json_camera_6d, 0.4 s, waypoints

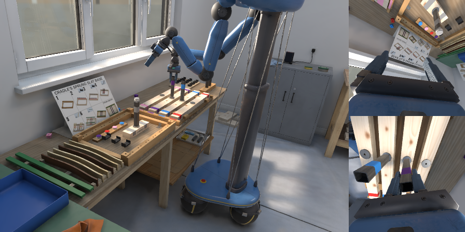R -9 -272 2073, -7 91 41, -99 -12 10, 30. L -158 -331 1641, -63 69 34, -5 41 -91, 94. Base. Camera 790, 7 -91 -41
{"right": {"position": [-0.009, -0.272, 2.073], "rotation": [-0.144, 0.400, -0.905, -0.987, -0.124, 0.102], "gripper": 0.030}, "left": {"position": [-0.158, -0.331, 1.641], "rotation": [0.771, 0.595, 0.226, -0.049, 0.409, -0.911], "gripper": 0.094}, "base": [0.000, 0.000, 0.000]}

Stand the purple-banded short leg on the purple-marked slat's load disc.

{"right": {"position": [-0.009, -0.268, 2.074], "rotation": [-0.873, 0.144, -0.466, -0.483, -0.394, 0.782], "gripper": 0.000}, "left": {"position": [-0.159, -0.331, 1.641], "rotation": [0.772, 0.595, 0.225, -0.049, 0.409, -0.911], "gripper": 0.094}, "base": [0.000, 0.000, 0.000]}
